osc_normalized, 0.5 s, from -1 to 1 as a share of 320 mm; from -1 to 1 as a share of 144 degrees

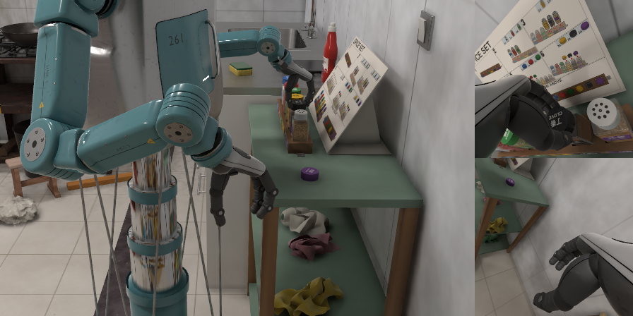R 422 -309 213, 0 0 -100, 50 86 0, 54, tips 15 12 124, 21 81 126, 4 81 125. L 181 505 124, 1 -1 -100, -57 -82 1, 41, tips 16 -18 124, 21 -73 125, 4 -74 125. Base. Camera 806 -1019 680, -44 80 -41, 87 49 1

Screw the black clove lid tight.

[0.000, 0.000, 0.000, 0.000, 0.000, 0.000, -0.12, 0.000, 0.000, 0.000, 0.000, 0.000, 0.000, 0.000, 0.000, 0.000, 0.000, -0.009, -0.002, 0.001, -0.003, -0.327, 0.49, -0.001, -0.021, -0.007, 0.002, 0.016, -0.007, 0.000, 0.013, -0.004, 0.000, 0.000, 0.000]
